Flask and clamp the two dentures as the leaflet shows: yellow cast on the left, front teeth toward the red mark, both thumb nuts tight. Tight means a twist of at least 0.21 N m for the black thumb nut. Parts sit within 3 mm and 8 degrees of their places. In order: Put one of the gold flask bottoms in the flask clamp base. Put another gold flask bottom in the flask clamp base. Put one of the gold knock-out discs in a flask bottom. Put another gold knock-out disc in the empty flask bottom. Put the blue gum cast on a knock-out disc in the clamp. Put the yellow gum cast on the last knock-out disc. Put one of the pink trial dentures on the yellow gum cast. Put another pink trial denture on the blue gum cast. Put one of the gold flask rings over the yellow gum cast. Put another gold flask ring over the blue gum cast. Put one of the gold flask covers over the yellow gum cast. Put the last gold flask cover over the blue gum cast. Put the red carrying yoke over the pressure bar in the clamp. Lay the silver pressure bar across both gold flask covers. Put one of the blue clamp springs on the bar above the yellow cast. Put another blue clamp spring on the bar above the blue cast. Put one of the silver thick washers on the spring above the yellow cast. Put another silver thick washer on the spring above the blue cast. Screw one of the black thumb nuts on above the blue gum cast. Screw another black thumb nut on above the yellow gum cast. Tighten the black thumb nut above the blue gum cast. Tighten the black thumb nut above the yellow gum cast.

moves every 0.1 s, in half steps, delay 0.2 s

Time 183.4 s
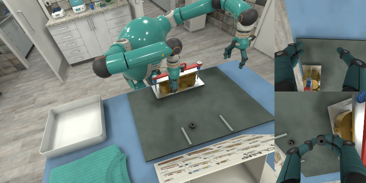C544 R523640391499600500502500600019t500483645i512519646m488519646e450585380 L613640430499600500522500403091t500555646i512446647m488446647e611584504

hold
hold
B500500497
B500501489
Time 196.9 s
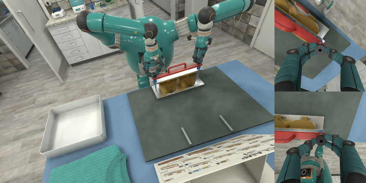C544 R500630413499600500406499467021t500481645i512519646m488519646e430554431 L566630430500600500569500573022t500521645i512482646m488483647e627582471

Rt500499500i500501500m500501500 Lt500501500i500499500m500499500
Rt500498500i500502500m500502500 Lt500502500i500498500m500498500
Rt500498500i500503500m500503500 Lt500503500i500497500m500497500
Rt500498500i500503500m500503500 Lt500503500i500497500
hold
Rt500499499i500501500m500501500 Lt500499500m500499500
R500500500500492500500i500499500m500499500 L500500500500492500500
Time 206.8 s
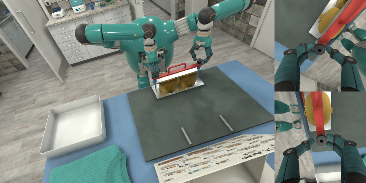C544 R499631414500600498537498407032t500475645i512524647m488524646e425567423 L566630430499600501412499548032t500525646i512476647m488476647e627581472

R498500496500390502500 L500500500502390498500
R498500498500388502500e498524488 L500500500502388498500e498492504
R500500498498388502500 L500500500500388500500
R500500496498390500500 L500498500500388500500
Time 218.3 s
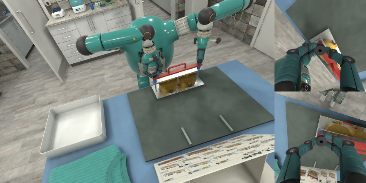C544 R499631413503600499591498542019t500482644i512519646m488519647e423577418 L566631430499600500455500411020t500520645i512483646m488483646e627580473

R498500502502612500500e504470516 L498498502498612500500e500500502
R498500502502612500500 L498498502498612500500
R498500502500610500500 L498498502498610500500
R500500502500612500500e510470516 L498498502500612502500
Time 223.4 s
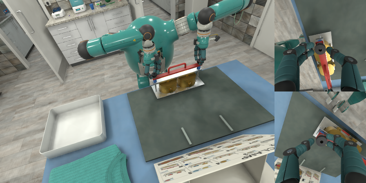C544 R499631413502600501557498582032t500475645i512524646m488524647e424582415 L566631430499600499509500400032t500525645i512476646m488476647e627579473

R504500500500388502500 L500500500502388500500
R504500500498390500500 L500500500500388498500
R502502502498388500500e510522492 L500502500502388500500
R502500502498388502500 L500500500502388500500
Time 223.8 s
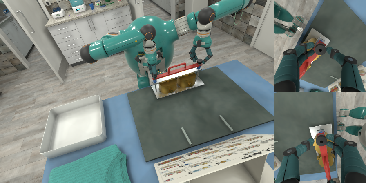C544 R500631412501600502479498598032t500475645i512524646m488524647e426587414 L566631430500600500578500438032t500525645i512476646m488476647e626578474

R502500502498396502500t500503500i500496500m500495500 L500500500502396500500t500496500i500504500m500504500e498492502
R502500502500436500500t500504500 L500498500500434500500t500495500m500505500
R500500502500476500500i500496500m500495500 Lt500495500i500504500m500505500
R500500500t500504500i500495500m500500499 L500500500500496500500t500500499i500504500m500505500
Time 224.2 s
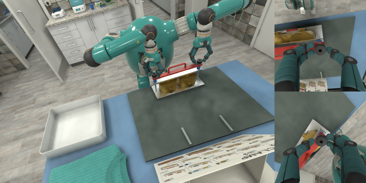C544 R500631413500600501415499553031t500476645i512523646m488523647e428591412 L566631430500600500599500514031t500524645i512476646m488477647e626578473

R502500500500500500500t500504500 Lt500501500i500504500m500505500
Rt500505499i500496499m500494499 Li500504501m500500499
R500500500t500515494i500488495m500484495 Li500505500m500500499
Rt500520490i500483493m500480493 Lt500493498i500504499m500506498
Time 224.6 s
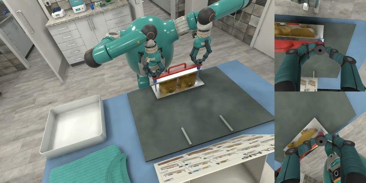C544 R500631413500600502410499543024t500479645i512520647m488521646e428592412 L566631430500600500597500525025t500523645i512481646m488481647e626577473

Rt500520491 Lt500482493i500511495m500515495
Rt500521490i500483493m500481493 Lt500477490i500516493m500519493
R500498500500508500500i500482493 L500500500500506500500
R500498498500546500500t500522490m500480493 L500500500500542500500i500516493
R500500498500588500500i500482493e490480506 L500500500498582500500
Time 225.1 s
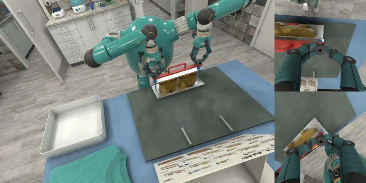C544 R500632413500600502410499543020t500481645i512519646m488519646e428592412 L566631430500600500597500524021t500521645i512483646m488483646e626577473

R498500498500608498500t500523489i500481493m500479492 L500500500498600500500
R498500498500614498500t500526488i500479492m500477491 L500500500500604500500
R498500498502614498500t500527486i500478491m500476490e488476510 L500500500500604500500e500498500
R496500498502614498500t500528485i500477490m500475489 L500500500498604500500
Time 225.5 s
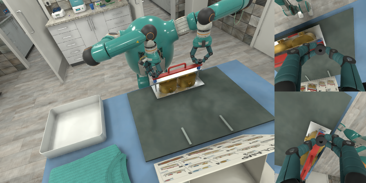C544 R500632413501600502454499589020t500481645i512518646m488519646e426588413 L566631430500600499594500466021t500521645i512484646m488483646e626579473

R496500498500614500500i500476490 L500500500498606500500
R496500498500612500500e492476510 L498500500500604500500
R496500500500614498500 L498500500500604500500
R496500500500616498500e492472512 L498500500498606500500e500500502
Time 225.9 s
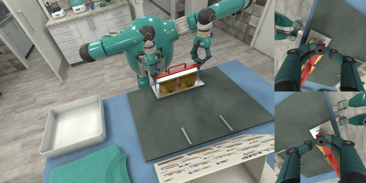C544 R499632413502600501525498597020t500482644i512518646m488519646e424584415 L566631430499600499552500415020t500521645i512484646m488483646e627579473

R496500500502614500500 L498500500498604500500t500476490i500518493m500519493
R496500502502616500500 L498500500498604500500t500473487i500520491m500521491
R496500502500616500500e498470514 L498500500498604500500t500470485i500522490m500523490
R498500502500614500500 L498500500498604500500
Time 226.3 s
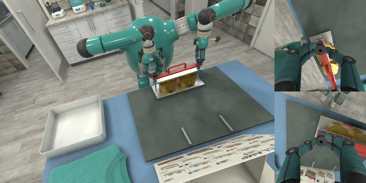C544 R499632413503600500589498546020t500482644i512518646m488519646e423579417 L566631430499600500479499402020t500521645i512484646m488484646e627579473

R498500502500614500500e502468514 L498500500498604500500e500498502
R498500502500606500500 L498500500500598500500
R498500500500568500500 L498500502500564500500
R496500500500526500500 L498500502500524502500
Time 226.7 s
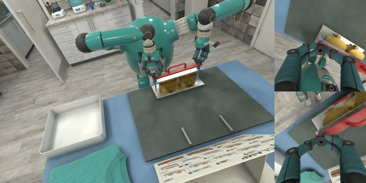C544 R499632413502600498594498465019t500482644i512518646m488519646e423573420 L566631430499600500417499444020t500521645i512484646m488484646e627580473

hold
hold
R496500500500520500500 L498500496500520500500
R496500500502540500500 L498500492500540500500
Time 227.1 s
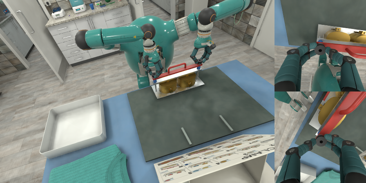C544 R499632414501600497579497438019t500482644i512518646m488519646e424571421 L566631430499600500405499469020t500521645i512484646m488484646e627580473

R496500500502550500500e502482510 L498500492498550500500
R496500500500550500500 L498500494498550502500
R496500500500550500500 L498500496498550502500
R496500500502548500500 L498500496498546500500
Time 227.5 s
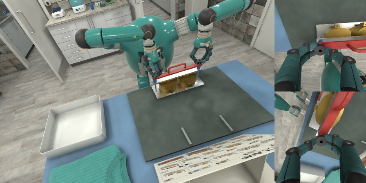C544 R499632414501600498563498422019t500482644i512518646m488519646e424569422 L566631430499600501400499492020t500520645i512484646m488483646e626580472

R496500500502532500500 L498500494498530500500
hold
hold
R498500500500520502500 L498500496498520502500
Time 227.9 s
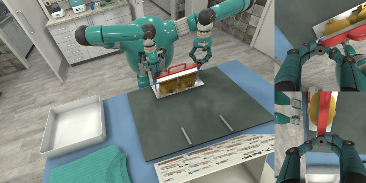C544 R499632414501600498535498407019t500482644i512519646m488519646e425567423 L566631430499600501403499523020t500520645i512484646m488483646e627581471

R498500500500540502500 L498500496498540502500
R498500502500548500500 L496500496498548502500
R498500502502546500500 L496500496498546500500e498494500
R498500502502530500500 L496500496498530500500
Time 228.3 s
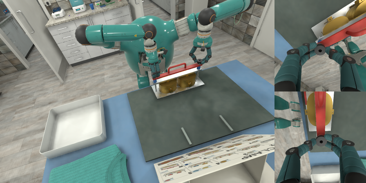C544 R500632414500600497522497403019t500482644i512518646m488519646e426566423 L566631430499600501407499536020t500520645i512484646m488484646e627581471

hold
hold
R496500502500522500500 L496500494500522502500
R498500502502542500500e504484510 L496500496498540502500
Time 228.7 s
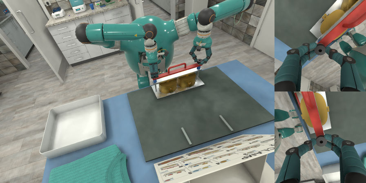C544 R500632414499600498502498400019t500482644i512518646m488519646e426565424 L566631430500600501416499555020t500520645i512484646m488484646e626580471

R498500502502548500500 L494500496498548502500
R498500502502546500500 L494500496498546502500
R496500502500530500500 L494500496500530502500i500523489m500522491
Rt500526487i500479490m500472488
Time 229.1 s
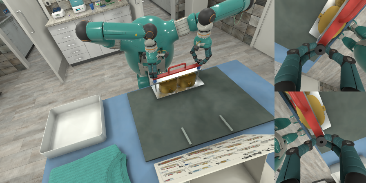C544 R500632414499600498475498403019t500482644i512517646m488520647e427562425 L566631430500600501434499575020t500520645i512484646m488484646e627581471

L494498496498504500500
R492500504502502502500
hold
L494500496500506502500
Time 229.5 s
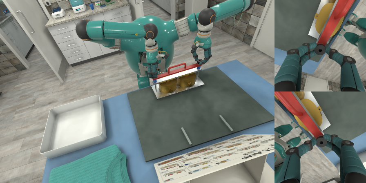C544 R501632414499600498467498406019t500482644i512516646m488520647e427562426 L566631430500600502440499580020t500521645i512484646m488485646e627581471

L494500496500522502500
L494498496498538502500
L494500498498548500500
L492500498498546500500
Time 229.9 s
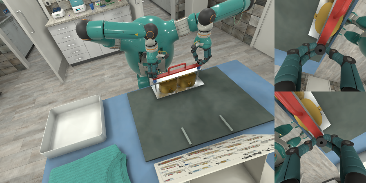C544 R501632414499600498467498406019t500482644i512516646m488520647e428562426 L566631430499600502445498584020t500521645i512484646m488485646e627581471

L492500498500530502500
L490498496500514502500i500525488m500519492
hold
hold
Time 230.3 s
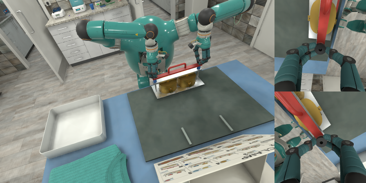C544 R501632414499600498467498406019t500482644i512516646m488521647e428562426 L567631430500600502470499595019t500520645i512482646m488487646e627582471

L490500498498520502500
L490500498498540502500
R492500504 L490498498498548502500i500526488m500517493
L486498498500546502500m500515494e498494498
